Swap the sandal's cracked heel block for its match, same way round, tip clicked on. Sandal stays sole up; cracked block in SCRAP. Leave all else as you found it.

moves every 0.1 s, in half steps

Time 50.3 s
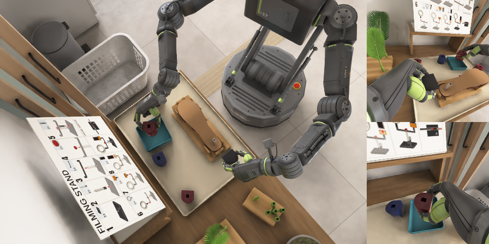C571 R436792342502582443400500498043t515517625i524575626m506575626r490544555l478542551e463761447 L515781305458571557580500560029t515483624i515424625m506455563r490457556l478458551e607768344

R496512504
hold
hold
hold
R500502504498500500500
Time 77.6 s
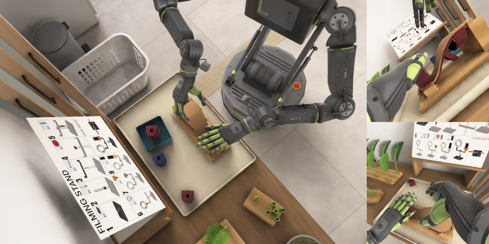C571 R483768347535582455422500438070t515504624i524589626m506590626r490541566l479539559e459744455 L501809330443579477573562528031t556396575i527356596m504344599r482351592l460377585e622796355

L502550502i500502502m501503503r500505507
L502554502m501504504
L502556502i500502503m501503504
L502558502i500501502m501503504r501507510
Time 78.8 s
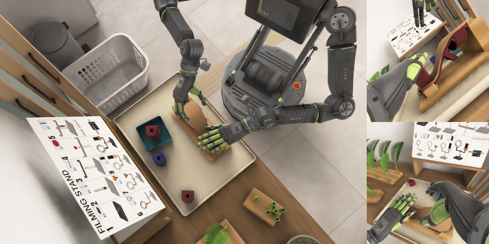C571 R483768348535582455421500438070t515504624i524589626m506590626r490541566l479539559e459744455 L501809330444580478574560529029t556396575i527356597m505348603r482357600l460377585e621795355

L504552502510500483500i500504505r501507507
L506552503510500483500r501505505
L504552502510498483500
L502552502509498485500i500504504m500501501r502504504
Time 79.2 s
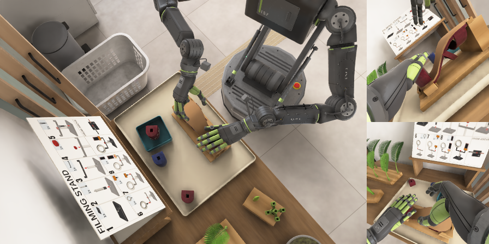C571 R483768348535582455421500438070t515504624i524589626m506590626r490541566l479539559e459744455 L502809330449584480578555531029t556396575i527356597m505348603r482358600l460377585e621792353

L502552500m500501501r502504504
Lr501504504
hold
L502550500i499503504
L502542500m500502502
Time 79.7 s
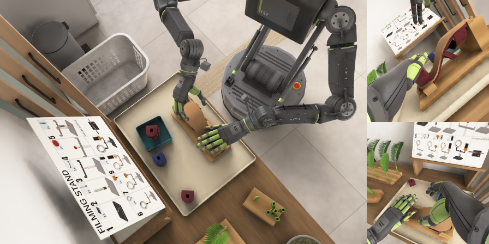C571 R483768348535582455421500438070t515504624i524589626m506590626r490541566l479539559e459744455 L502810330449584481578554531029t556396575i527357597m505347602r483357599l460377585e621792353

L502530500i499503504r501504504
L502512500r501503504
L504488500m499501501e499478488
L508456503i499503503m499500500r501502503e502466482
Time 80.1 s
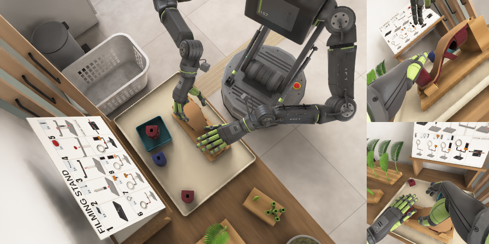C571 R483769347535582455421500438070t515504624i524589626m506590626r490541566l479539559e459744455 L503808330452586482580551533028t556396575i527359599m505348604r483358601l460377585e620790351

L516426505i499502502m500499499r501501501e508458479
L529408515i500498498m500498498r500497496
L539408517i500497496r499496495
L542414520
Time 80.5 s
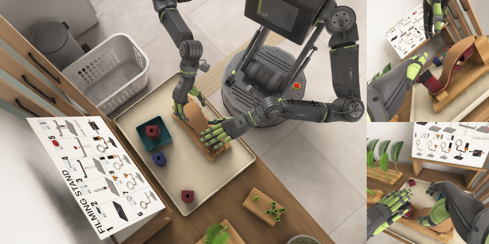C571 R482768347535582455421500438070t515504624i524589626m506590626r490541566l479539559e459744455 L507794332453587483580550533028t556396575i526359600m504347602r483358600l460377585e624781347

L543424518r499498498
L539438515
L531450515
L521464512
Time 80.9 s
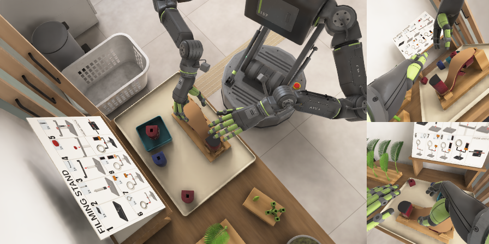C571 R483768347535582455421500438070t515504624i524589626m506590626r490541566l479539559e459744455 L516778335454587483580549533029t556396575i526357597m504347602r482355597l460377585e630774346

L513476507
L508488505
hold
hold
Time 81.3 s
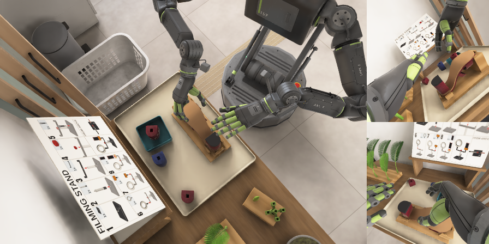C571 R483768347535582455421500438070t515504624i524589626m506590626r490541566l479539559e459744455 L518775336454587483580549533029t556396575i526357597m504347602r482355597l460377585e631773345

hold
hold
hold
hold
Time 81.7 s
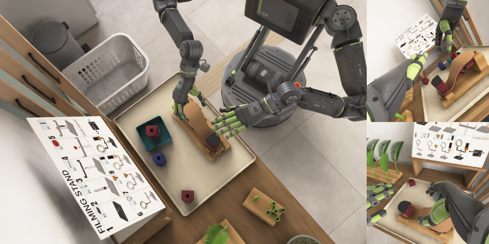C571 R483768347535582455421500438070t515504624i524589626m506590626r490541566l479539559e459744455 L518775336454587483580549533029t556396575i526357597m504347602r482355597l460377585e631773345

hold
hold
hold
hold
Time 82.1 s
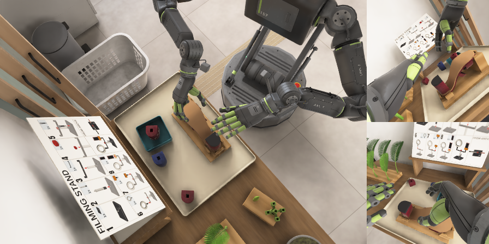C571 R483768347535582455421500438070t515504624i524589626m506590626r490541566l479539559e459744455 L518775336454587483580549533029t556396575i526357597m504347602r482355597l460377585e631773345

done
